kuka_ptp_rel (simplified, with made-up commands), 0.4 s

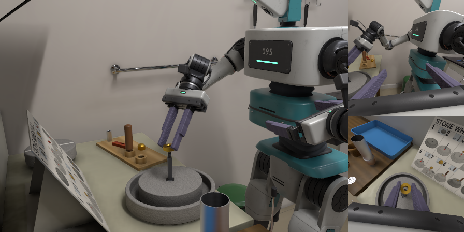R joints 56 12 -57 109 -146 90 39, 518 56 175, 55 35 -76, 54 -84 0, 33. L joints -12 51 26 114 -38 103 -51, 247 236 264, -25 -95 -17, -93 19 30, 128. Torso joints 385. Base. Camera 808 795 476, -37 -89 -27, -92 39 -3

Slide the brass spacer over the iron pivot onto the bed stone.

R: PTP_REL {A1 -2.45, A2 1.00, A3 -1.70, A4 -0.32, A5 -2.14, A6 -2.93, A7 0.06}
R: GRIP(23.7)
